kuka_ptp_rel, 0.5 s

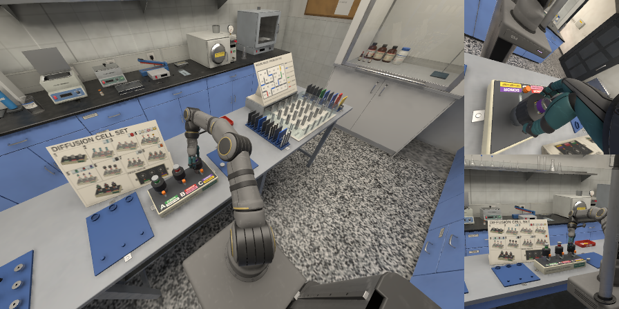R joints 33 60 44 54 -11 103 -133, 498 -54 126, 0 0 -100, -71 71 0, 59, tips 13 4 105, 17 75 105, 4 75 106. Torso joints 574. Base. Camera 3 109 697, 54 -42 -73, -61 -79 0

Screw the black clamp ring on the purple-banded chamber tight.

PTP_REL {A1 3.37, A2 -2.34, A3 0.06, A4 4.76, A5 3.84, A6 -5.50, A7 6.36}
GRIP(47.0)
SET_thumb({thumb_x -0.9, thumb_y 4.7, thumb_z 0.0})
SET_index({index_x 0.0, index_y -0.9, index_z 0.0})
SET_middle({middle_x 0.0, middle_y -4.9, middle_z -0.4})
